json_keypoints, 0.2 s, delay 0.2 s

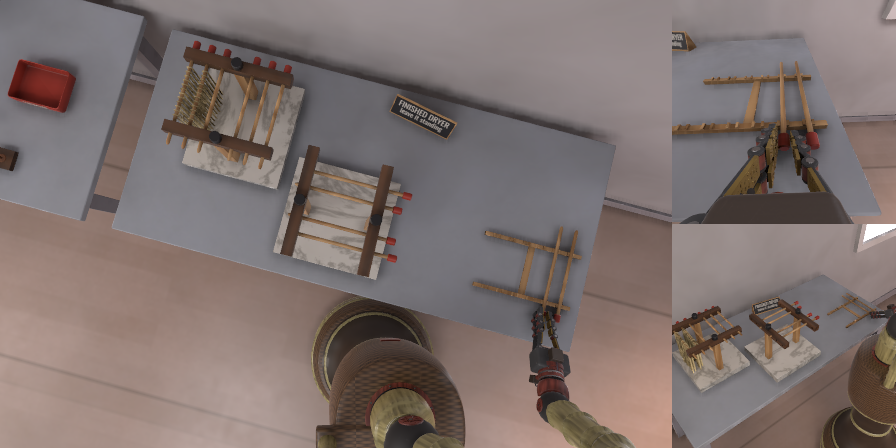R 264 -458 30, 76 -22 -62, -27 -96 0, 20. Base. Camera 447 162 1412, 7 0 -100, -1 -100 0
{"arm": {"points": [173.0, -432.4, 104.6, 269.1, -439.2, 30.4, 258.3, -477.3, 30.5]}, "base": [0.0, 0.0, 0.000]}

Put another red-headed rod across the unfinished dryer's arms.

{"arm": {"points": [172.9, -432.1, 104.7, 267.5, -444.3, 30.5, 259.7, -471.9, 30.6]}, "base": [-0.1, -0.1, 0.000]}
